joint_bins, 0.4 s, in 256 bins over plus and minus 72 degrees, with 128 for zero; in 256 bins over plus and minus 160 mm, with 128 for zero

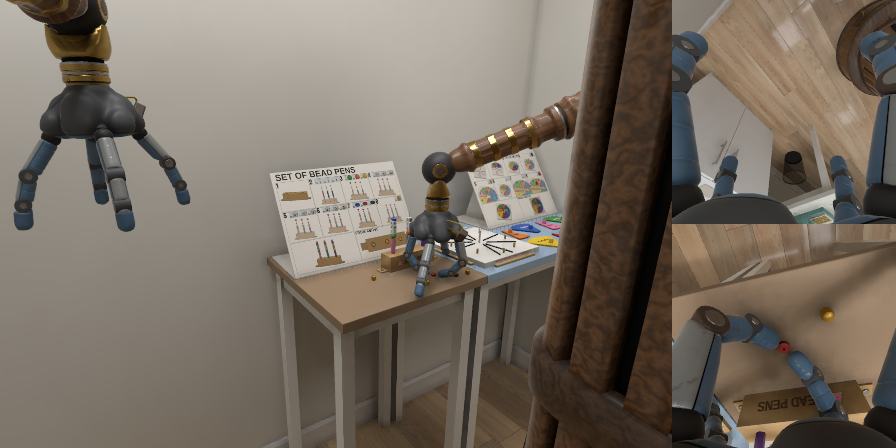R joints 50 38 -117 83 37 -68 17, 500 -122 803, 0 0 -100, 77 64 0, 21, tips 0 -20 163, 146 0 158, 0 20 163, -146 0 157. L joints 107 61 -106 114 57 -89 117, 419 572 1090, 0 0 -100, 26 -97 0, 195, tips 0 110 179, 110 0 179, 0 -110 179, -110 0 179. Torso joints 658. Base. Camera -261 470 1225, 89 -37 -28, -39 -92 -2

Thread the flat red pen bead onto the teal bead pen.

128 128 128 128 128 128 128 13 128 132 128 128 128 128 128 122 128 128 128 128 128 128 128 128 128 128 128 255 128 128 128 128 128 128 128 128 128 128 128 128 128 128 128 128
